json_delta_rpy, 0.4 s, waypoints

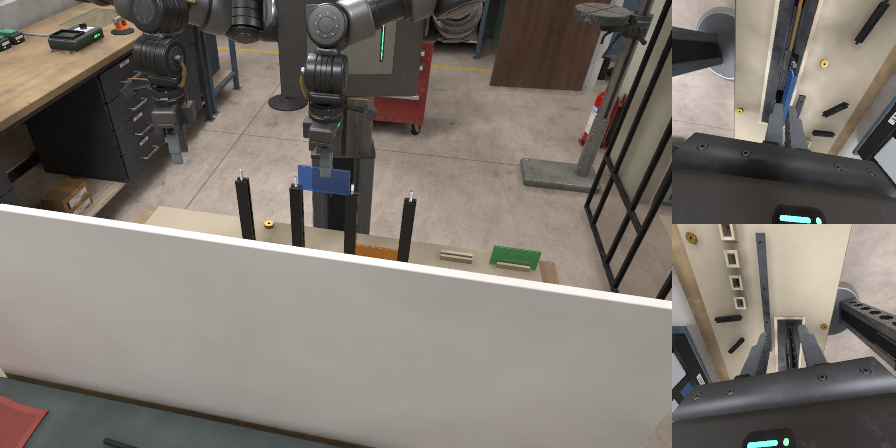R 409 -380 1185, 0 0 -100, -100 0 0, 40. L 461 -66 1170, 0 0 -100, 97 -24 0, 5. Base. Camera 1350 -84 1722, -79 3 -62, 3 100 1

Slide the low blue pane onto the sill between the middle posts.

{"right": {"position": {"x": -0.1, "y": 0.4, "z": 0.2}}, "left": {"position": {"x": -0.9, "y": 0.8, "z": -134.9}, "rotation": {"roll": -0.1, "pitch": -1.3, "yaw": 0.0}, "grip": 0.00}}
